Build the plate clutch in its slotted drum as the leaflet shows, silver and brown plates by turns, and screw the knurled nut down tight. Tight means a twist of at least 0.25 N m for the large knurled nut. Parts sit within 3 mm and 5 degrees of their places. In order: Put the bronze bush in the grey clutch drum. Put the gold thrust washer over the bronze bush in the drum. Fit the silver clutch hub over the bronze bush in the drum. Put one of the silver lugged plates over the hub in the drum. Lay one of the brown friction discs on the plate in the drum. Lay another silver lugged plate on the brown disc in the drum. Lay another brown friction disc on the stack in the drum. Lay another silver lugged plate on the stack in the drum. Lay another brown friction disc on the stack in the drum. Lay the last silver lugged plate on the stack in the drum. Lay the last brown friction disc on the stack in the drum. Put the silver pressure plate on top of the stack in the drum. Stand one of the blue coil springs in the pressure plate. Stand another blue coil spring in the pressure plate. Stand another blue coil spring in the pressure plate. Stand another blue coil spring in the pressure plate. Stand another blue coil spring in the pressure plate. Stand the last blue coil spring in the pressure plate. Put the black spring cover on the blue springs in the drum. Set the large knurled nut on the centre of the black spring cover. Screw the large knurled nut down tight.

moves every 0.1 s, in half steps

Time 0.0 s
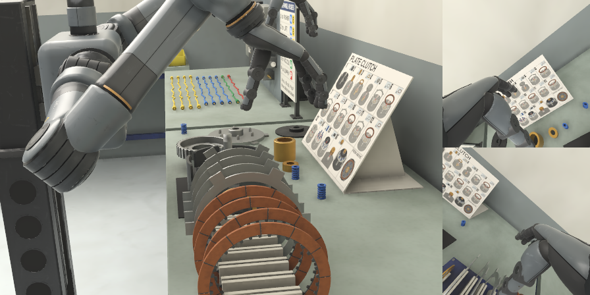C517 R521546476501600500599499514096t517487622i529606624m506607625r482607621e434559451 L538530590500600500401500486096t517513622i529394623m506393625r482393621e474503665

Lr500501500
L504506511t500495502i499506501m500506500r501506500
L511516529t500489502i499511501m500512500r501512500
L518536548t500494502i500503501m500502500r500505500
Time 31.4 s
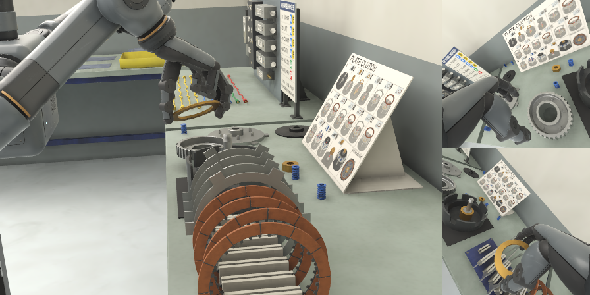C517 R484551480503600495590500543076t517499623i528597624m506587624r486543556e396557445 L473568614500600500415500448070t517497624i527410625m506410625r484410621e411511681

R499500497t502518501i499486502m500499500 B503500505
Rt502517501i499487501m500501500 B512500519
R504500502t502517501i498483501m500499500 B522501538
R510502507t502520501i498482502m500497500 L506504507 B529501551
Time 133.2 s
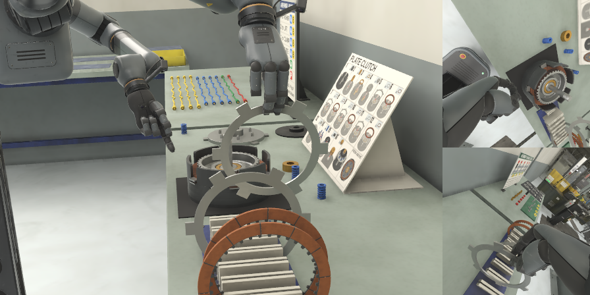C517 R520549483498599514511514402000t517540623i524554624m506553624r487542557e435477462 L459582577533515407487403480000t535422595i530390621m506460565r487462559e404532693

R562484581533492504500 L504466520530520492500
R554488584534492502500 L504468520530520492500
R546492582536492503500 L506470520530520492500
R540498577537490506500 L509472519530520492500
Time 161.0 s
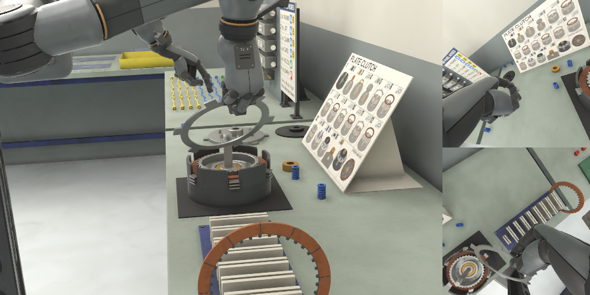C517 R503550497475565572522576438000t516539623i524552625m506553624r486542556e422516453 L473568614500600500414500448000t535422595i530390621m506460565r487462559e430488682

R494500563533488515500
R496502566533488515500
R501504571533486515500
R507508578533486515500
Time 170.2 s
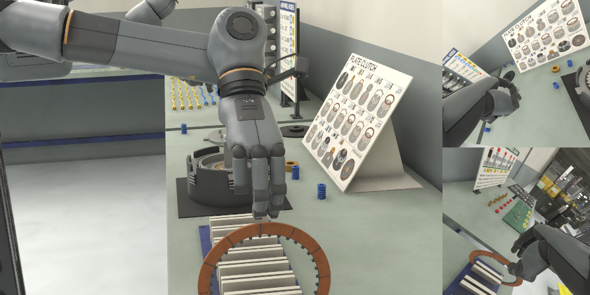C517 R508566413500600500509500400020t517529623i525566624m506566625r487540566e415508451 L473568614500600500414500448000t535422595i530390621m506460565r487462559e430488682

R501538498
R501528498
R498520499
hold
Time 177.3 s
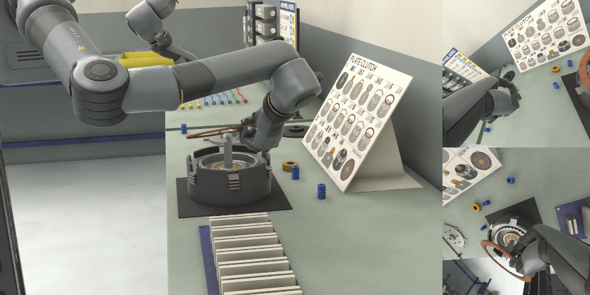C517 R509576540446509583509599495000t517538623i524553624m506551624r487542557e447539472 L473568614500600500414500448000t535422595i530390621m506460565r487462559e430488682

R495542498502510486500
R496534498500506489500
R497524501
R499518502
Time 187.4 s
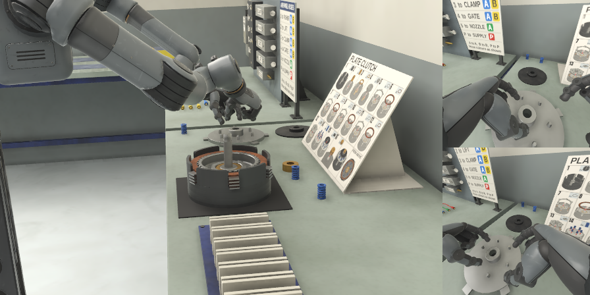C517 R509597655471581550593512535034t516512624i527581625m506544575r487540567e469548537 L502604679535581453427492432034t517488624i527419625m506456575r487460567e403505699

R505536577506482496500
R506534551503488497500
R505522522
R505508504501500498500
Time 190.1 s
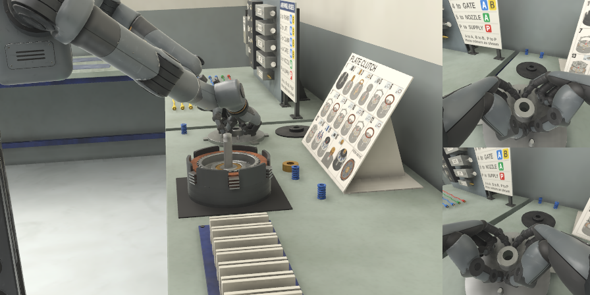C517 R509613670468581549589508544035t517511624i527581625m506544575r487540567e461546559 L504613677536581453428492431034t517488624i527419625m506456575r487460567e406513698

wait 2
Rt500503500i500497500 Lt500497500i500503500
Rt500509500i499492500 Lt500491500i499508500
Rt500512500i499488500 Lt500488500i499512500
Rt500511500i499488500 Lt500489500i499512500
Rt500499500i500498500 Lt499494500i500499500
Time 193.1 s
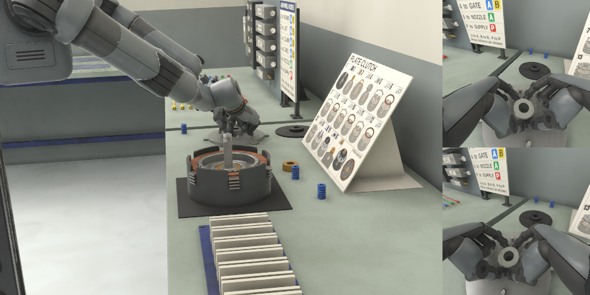C517 R509613670471581550592509538022t514520623i526572625m506545563r486542556e461547559 L504613677537582456433491426021t515479623i526427625m506455564r486457556e404515698

R490488513 L509488484
R490484513t510529492 L509484484
R490480513 L509480484t509473492i498531489
R488476512 L509478484
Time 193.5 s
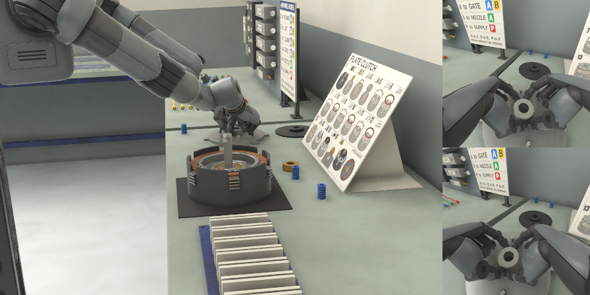C517 R509613670471582550592509538022t514520623i526572625m506545563r486542556e462547558 L504612677537582456433491426021t514478623i526426625m506455564r486457556e404514698

R486474511 L507474484
R485468513 L505468485
R486460511 L506460483
R489450504 L511452476
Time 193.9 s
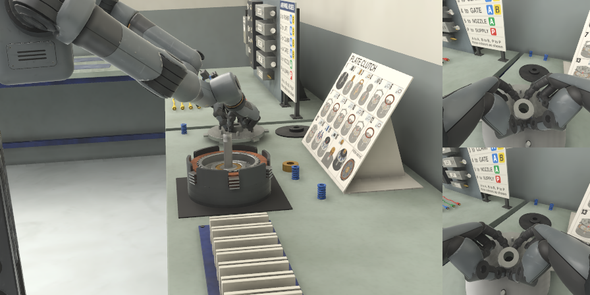C517 R509609670472582550592509538022t514520623i526572625m506545563r486542556e463546556 L504608677537582456433491426021t514478623i526426625m506455564r486457556e403512699

R494442495504498502500t511530492 L515444467
R498436479 L519436454t510473493
R500432467 L521432439e512470499
R503428455e535486437 L523430429t511473492
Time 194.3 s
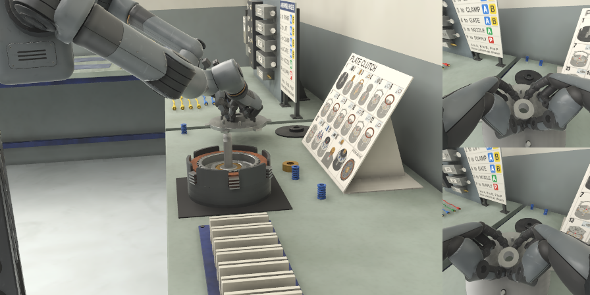C517 R511599664471582550592509537022t514520623i526572625m506545563r486542556e468546546 L506598671537582456433491426021t514478623i526427625m506455564r486457556e403506699

R503428449t512530492e532480433 L525426421
R503428444 L524428417496502498500
R500430441502496501500 L522430413
R498432440 L520430412
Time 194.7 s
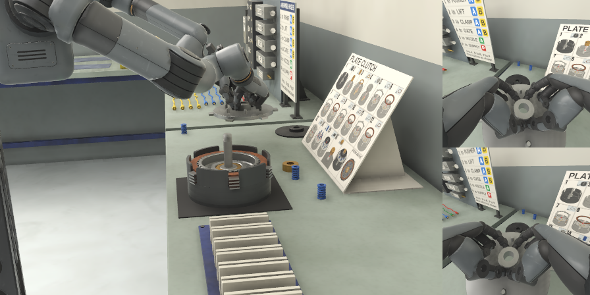C517 R515587650471582550592509537022t514520623i526572625m506545563r486542556e474542531 L510586657537582456433490426021t514479623i526427625m506455564r486457556e407502698

R497434437503496503500 L518432412497500497500
R496436437503494503500t513529491 L515434408497498497500t512472492
R494438436504492502500e512466431 L513436407499498497500
R491440432504492502500 L510438406499496497500t505473492i498530489
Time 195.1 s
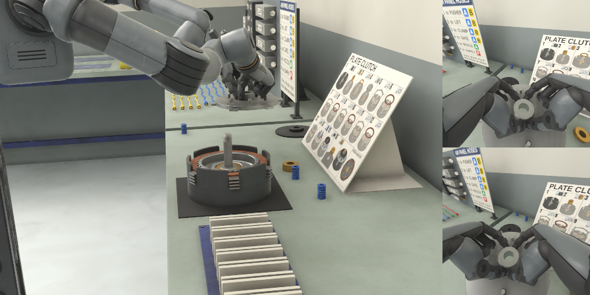C517 R517576634470582549591510539022t514521623i526572625m506545563r486542556e477536515 L512575641537582456435490425021t515479623i526427625m506455564r486457556e413501695

R489442432504490502500 L508440405497494497500e548488471
R485446432502488501500e499480462 L504444403497492497500e555488466
R484448429501488503500e491460432 L501448402497492497500e557492462
R480454427503486503500t504529491e491446428 L497452400499492497500
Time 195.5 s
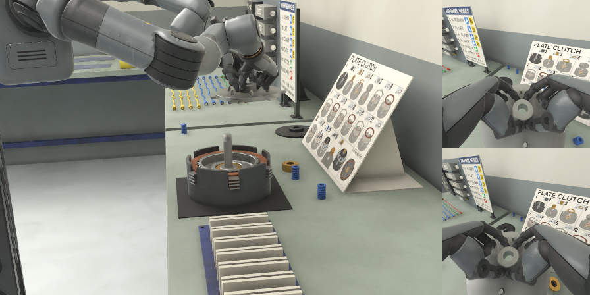C517 R517568619467582547589511544022t516520623i526572625m506545563r486542556e475530499 L512567625539582458439489421020t510478622i526427625m506455564r486457556e424499689

R478456427503484503500 L494456401499490497500
R476462426503482503500 L492460400500488496500
R475468425502480501500 L491464399500488496500
R471476423501478503500 L488472400497486497500
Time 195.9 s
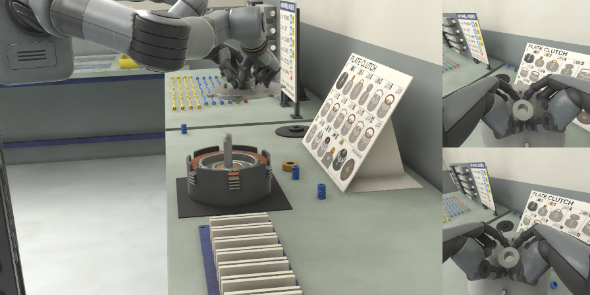C517 R515561601462581544585511552021t512521623i526572625m506545563r486542556e469520484 L510561606543582462448488416021t511479623i526428625m506455564r486457556e436499677

R468482424501478503500 L486478399497486497500
R466490423501478503500t510528492 L485486401500486496500
R464498424501476503500 L483492402500484496500
R461506425501476503500 L482500404497484497500
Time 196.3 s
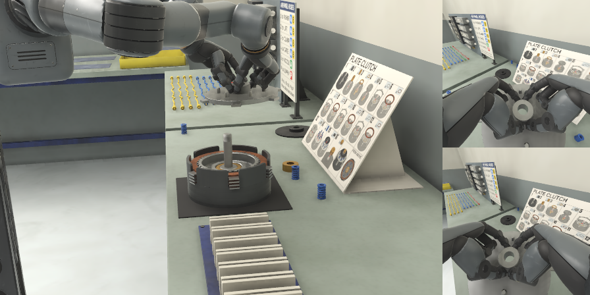C517 R511560580456582537576512564021t512521623i526572625m506545563r486542556e461513472 L504560584548582469460488409021t510479623i526428625m506455564r486457556e447502659

R460512427501476503500 L481504406497484497500
R460518434501478503500t507528492 L481512410497486497500e525500397
R461522441501480503500 L483516420498486495500e517494404
R463526450501482503500 L487518433498488495500e509490412
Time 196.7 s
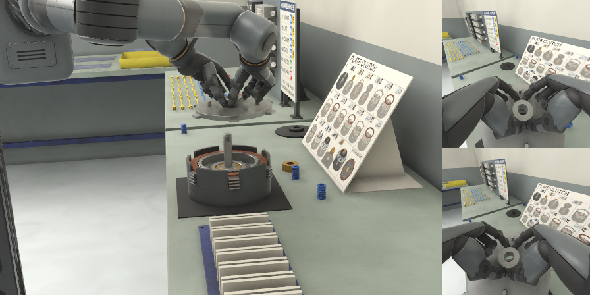C517 R506564565452582532568512572021t511521623i526572625m506545563r486542556e453507465 L500564568551582474471487405021t510479622i526428625m506455564r486457556e453504638

R467528461501484503500 L491520443499492497500e504490427
R471528476501486503500 L496520461499494497500
R476524489501488503500 L501518474497496497500
R479512502 L506506487
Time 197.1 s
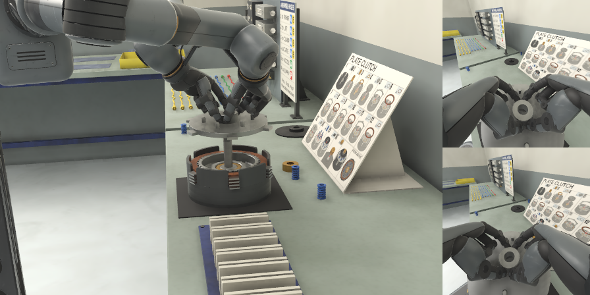C517 R503572555449582528562512578021t511521623i526572625m506545563r486542556e450508463 L496572558553582478479488403021t510479623i526428625m506455564r486457556e453505626

R481502507 L509496495
hold
hold
hold
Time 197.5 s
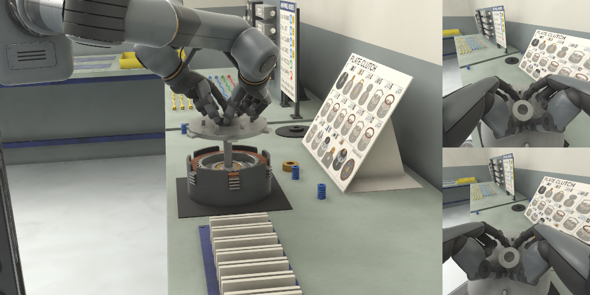C517 R503572555449582527562513578021t511521623i526572625m506545563r486542556e450508463 L496572558553582478480487403021t510479623i526428625m506455564r486457556e453506625

L511490496
hold
hold
L510490498
R482498511497494503500 L507494499494502495500
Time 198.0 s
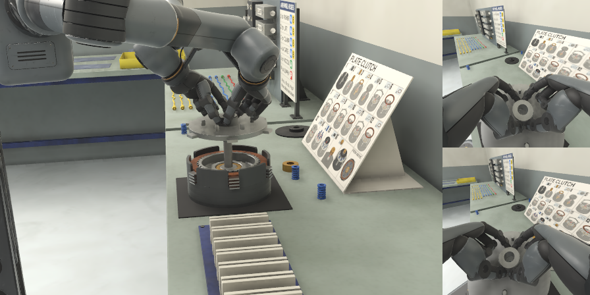C517 R503573554449582527562513578021t511521623i526572625m506545563r486542556e450508463 L496572558553582478480487403021t510479623i526428625m506455564r486457556e453506625

R479502512493492501500 L505498498491500496500
R481504513 L507498499493500497500
R482504511 L509498500
R482506510 L510500498
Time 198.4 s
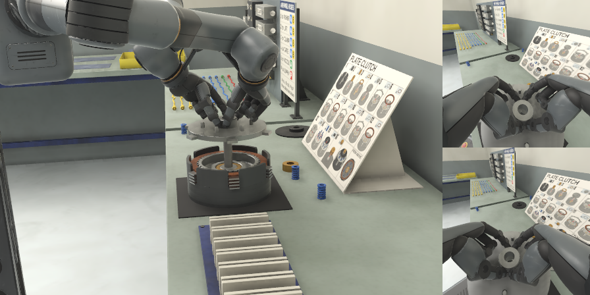C517 R502574555449583523560515578021t511522623i526572625m506545563r486542556e451509464 L495574558553581476481484403021t510479623i526428625m506455564r486457556e453507626

R481508509 L509502495
R481508509 L509502495
R482506510 L510500498
R484506510 L510500498
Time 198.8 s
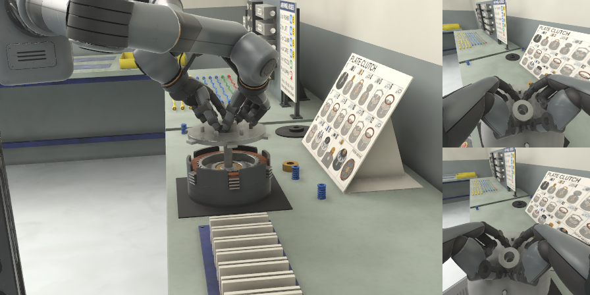C517 R502576555449583523560515578021t511521623i526572625m506545563r486542556e451510464 L495576558553581476481484403021t510479623i526428625m506455564r486457556e453508626

R482506510 L510500498
hold
hold
hold
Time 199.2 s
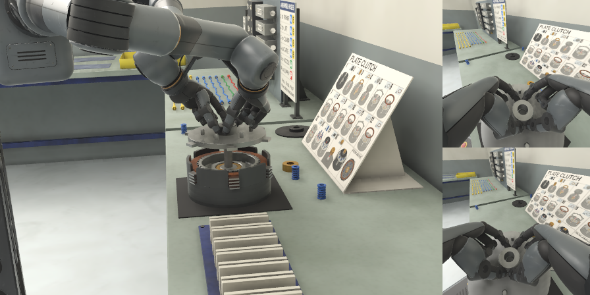C517 R502578555449583523560515578021t511521623i526572625m506545563r486542556e451511464 L495578558553581476481484403021t510479623i526428625m506455564r486457556e453509626

R484508510 L512502499
R484520510e506508505 L512514497
R482526510 L511520496
R482526510 L511520496
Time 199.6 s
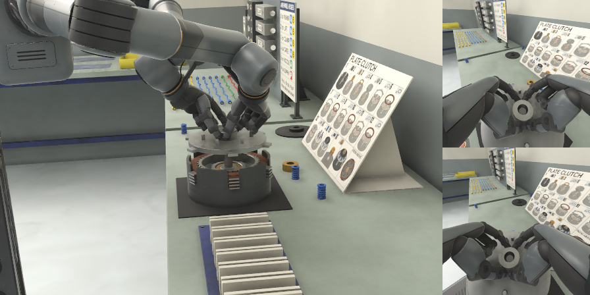C517 R502581555449583523560515578021t511521623i526572625m506545563r486542556e451512465 L495581558553581476481484403021t510479623i526428625m506455564r486457556e452511625

R482526510 L511520496
R482524510 L510518498
R482520510 L510514498
R482514510 L510508498
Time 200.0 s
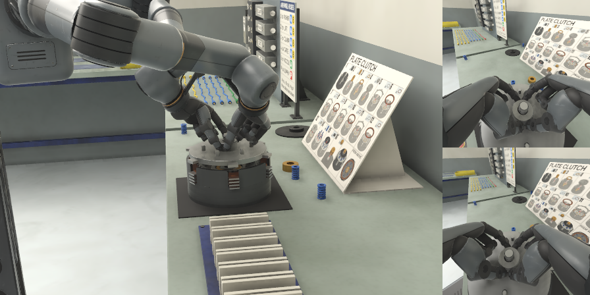C517 R502588555449583523560516578021t511521623i526572625m506545563r486542556e452515466 L495588558553581476481484403021t510479623i526428625m506455564r486457556e452514624

R482510510 L510504498e498514505
R482510510 L510504498e497518507
R482508510 L511502496e497518503
R482508510 L511502496e497516503
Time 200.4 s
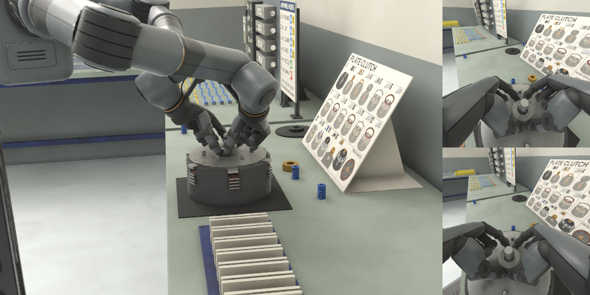C517 R502591555449583523560515578021t511521623i526572625m506545563r486542556e452517466 L495591558553581476481484403021t510479623i526428625m506455564r486457556e451518624

R482508510 L511502496
R482508510 L510502498
hold
hold
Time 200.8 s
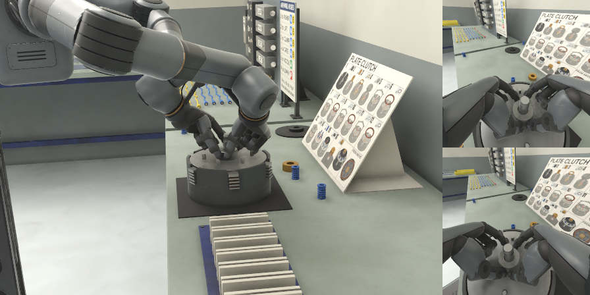C517 R502593555449583523560515578021t511521623i526572625m506545563r486542556e452518466 L495593558554581476481484403021t510479623i526428624m506455564r486457556e450520624

R482500510
L511494496
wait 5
R488500508501492503500t506520496i498478494 L507494499499506497500t506480496i498521494
R493498506501490503500t502506499i500493499 L502494501499510497500t502494499i500506499
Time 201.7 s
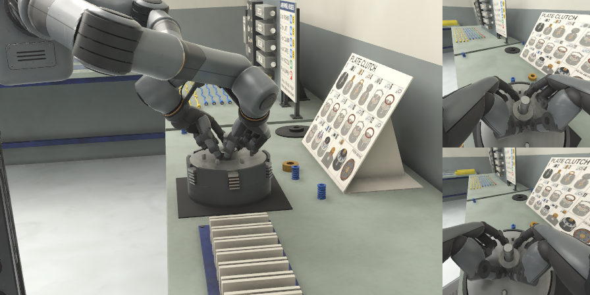C517 R502593555448583523559516579021t511521623i526572625m506545563r486542556e453519467 L495593558554581476480484403022t511479623i526428625m506455564r486457556e450520624

R496498505501488503500t499500500i500501500 L497494503499510497500t500501500i500499500
R499498502502488501500t499499500 L494494504498510499500t500501500i500499500
R502498501t500499500i500501500 L494494504498508499500t500502500i500498500
R505496498500496500500t500498500i500502500 L494496504t500503500i500498500
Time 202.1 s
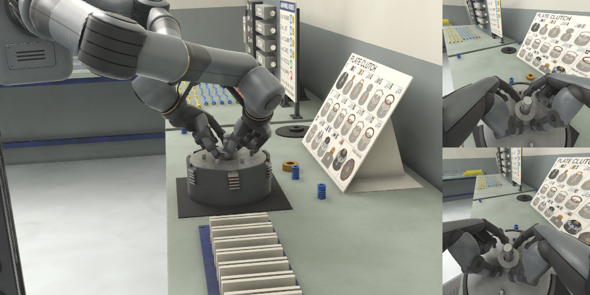C517 R502593555446582520554515583024t510519623i526575625m506545563r486542556e454521468 L494592559553580471474483405024t511481623i526426625m506455564r486457556e451518627

R508494497t502493500i501506500m500499502r500499502 L495494502t501508500i500494500m500501502r500501502
R508490497t504491500i501508500m500499506r500499505 L495488502t504508500i501494500m500501505r500501505
R509472500t505494500i501505500m500498507r500498506 L491472505t504505500m500500506r500501505
R512452499t504498500i500501500m500499507r500499506 L487454509t504502501m500500506r500501505
